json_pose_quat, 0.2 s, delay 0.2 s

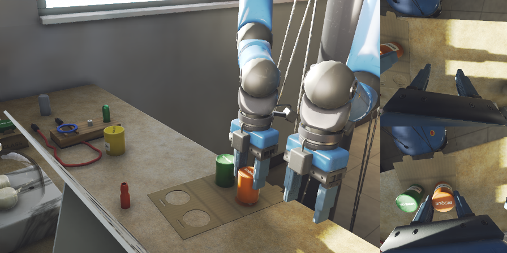R 456 195 66, 0 0 -100, 0 100 0, 49. L 471 353 96, 4 1 -100, 9 100 2, 61. Base. Camera 961 672 499, -53 -74 -42, -82 58 2
{"right": {"position": [0.456, 0.195, 0.066], "rotation": [0.001, 0.001, 1.000, -0.002], "gripper": 0.049}, "left": {"position": [0.471, 0.353, 0.096], "rotation": [0.022, 0.043, 0.999, 0.007], "gripper": 0.061}, "base": [0.000, 0.000, 0.000]}

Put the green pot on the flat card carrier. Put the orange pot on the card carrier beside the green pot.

{"right": {"position": [0.457, 0.191, 0.055], "rotation": [0.001, 0.009, 1.000, -0.002], "gripper": 0.061}, "left": {"position": [0.471, 0.352, 0.097]}}
